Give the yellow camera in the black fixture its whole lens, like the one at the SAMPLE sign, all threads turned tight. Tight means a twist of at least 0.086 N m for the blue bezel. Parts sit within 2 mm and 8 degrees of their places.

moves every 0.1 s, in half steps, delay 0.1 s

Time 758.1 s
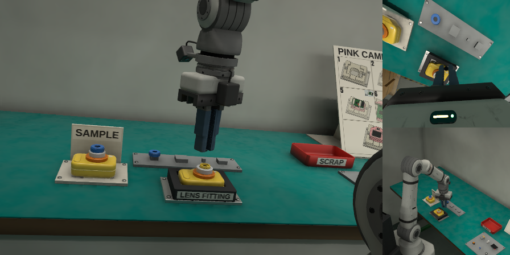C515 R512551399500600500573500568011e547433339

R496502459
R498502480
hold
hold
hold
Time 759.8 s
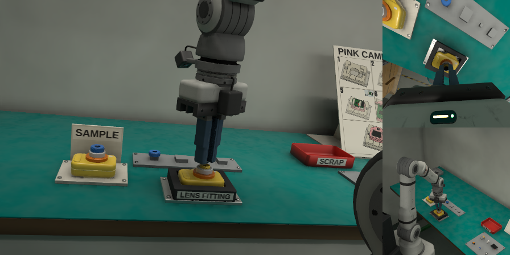C515 R513553391500600500573500568011e549432333

R500506500
R500504500
hold
hold
R500500500500500500511
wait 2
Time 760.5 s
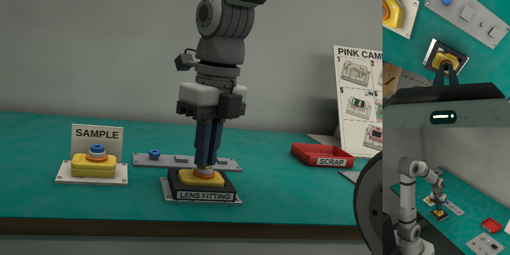C515 R513554390500600500573500568011e549432333

R500496500
R496484505500494500500
R489474515500488500500
R472478535500480500500
R456488555500474500513
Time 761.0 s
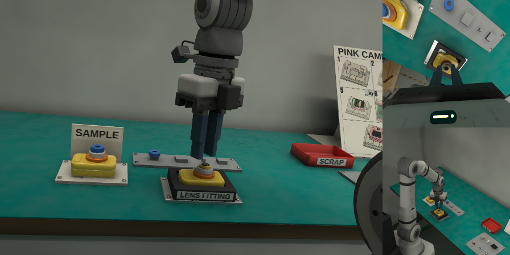C515 R511550393500600500569500572022e549432332

R448498568500472500500
R444502573499470502500
R444504573499468502500
R445506571500468500500
R455518559502472501500
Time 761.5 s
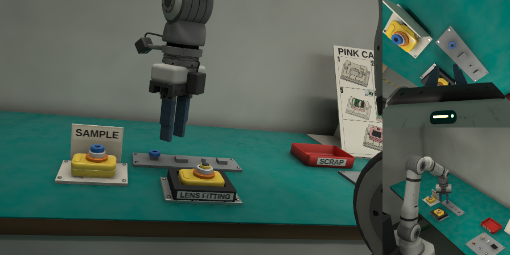C515 R497550411500600499546501589035e540436347

R465530546502476501500
R480532525500482500500
R493528510500488500500
R499516502
hold
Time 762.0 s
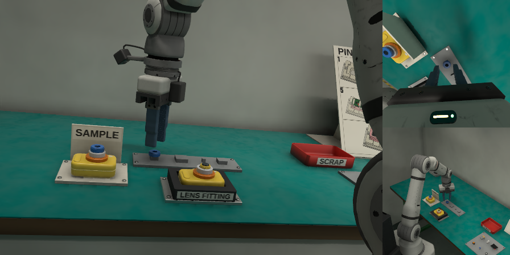C515 R490557419501600499530500595035e532443358

hold
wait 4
R499512502
R499522502
R501524503
R502516501
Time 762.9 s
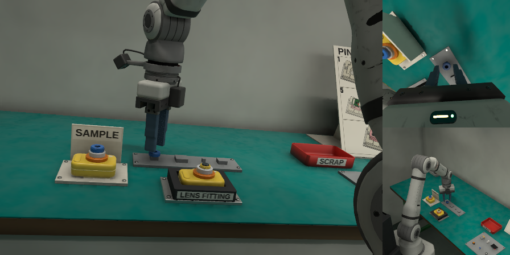C515 R490559420500600500530500595035e531444359

R501510498
hold
hold
R500500500501500503481
hold
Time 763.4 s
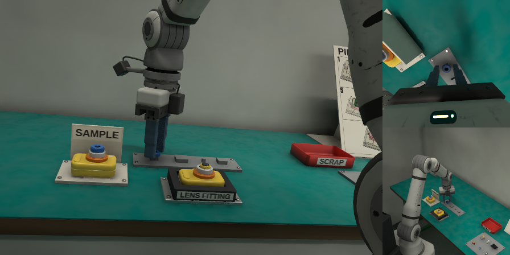C515 R490562420500600500530500595035e530444360

R502498501500500500500
hold
R500500500
hold
hold
R500500500500500500492
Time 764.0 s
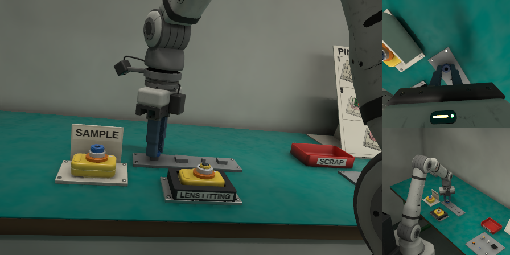C515 R490562420500600500530500595021e530444360

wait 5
R501482498500494500500
R503464497500486500500
R512448483500478500500
R521444465500474500500
R534458444500472500500
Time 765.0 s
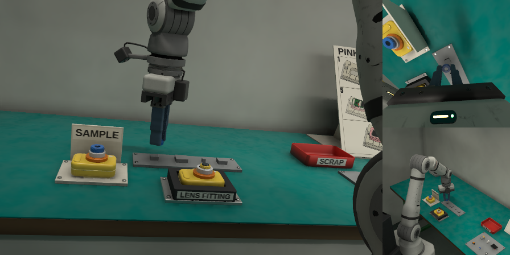C515 R491555418500600500521500598021e533441356

R545482428498470499500
R551498424498468499500
R551500424500468500500
R545502430500472500500
R537502440498476499500
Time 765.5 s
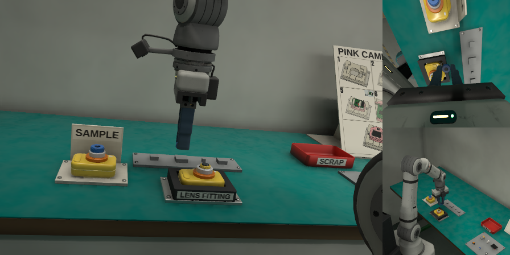C515 R504550398499600501490499600021e544434340

R528502456499482497500
R520500470500488500500
R509500486500494500500
hold
hold
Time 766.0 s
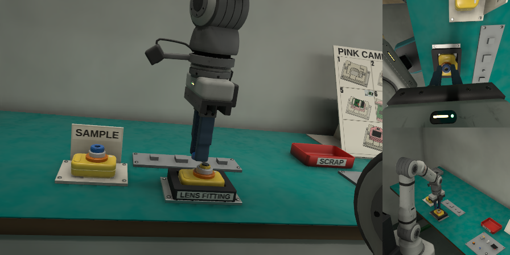C515 R510550390500600500478500598021e550432331

R500500500
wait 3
R502500501
R508502502
R512502502
R512502502
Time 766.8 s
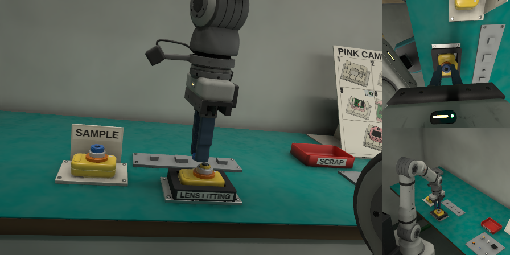C515 R510551390500600500478500598021e550432332

R510504501
R508506502
R506506502
R504508501
R503508499
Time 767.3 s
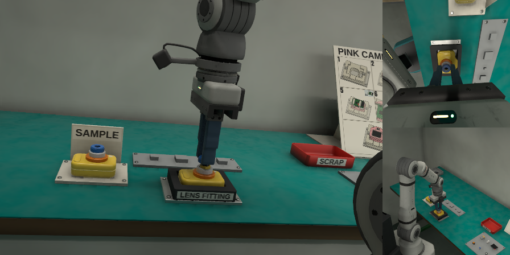C515 R513552390500600500478500598021e550432332

R500508500
hold
R500500500
hold
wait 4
R500500500500508500500
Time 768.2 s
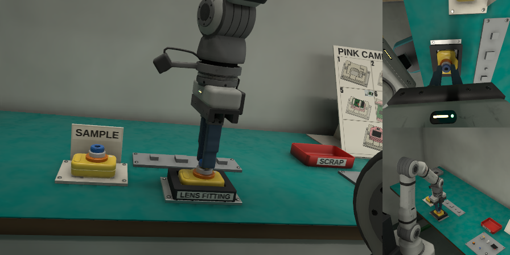C515 R513553390500600500478500598021e549432333

R500500500500546500500
R500500500500586500500
R500500500500606500500
R500500500500610500500
R500500500500610500500
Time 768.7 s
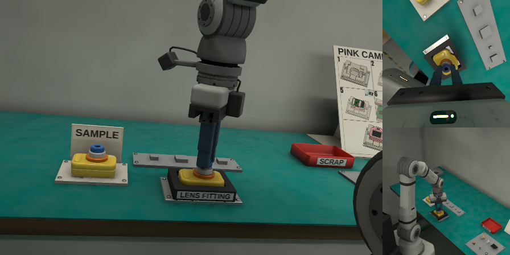C515 R513553390500600500540500591021e549432333

R500500500500610500500
R500500500500612500500
R500500500500612500500
R500500500500610500500
R500500500500610500500
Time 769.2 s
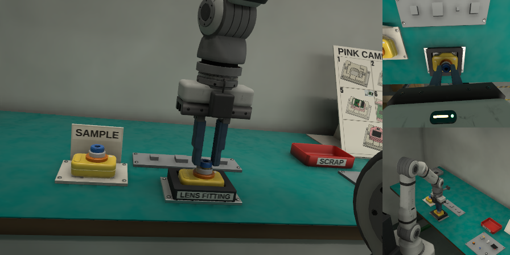C515 R513553390499600500599501512021e550432333

R500500500500610500500
R500500500501612498500
R500500500501612498500
R500500500500610500500
R500500500500610500500
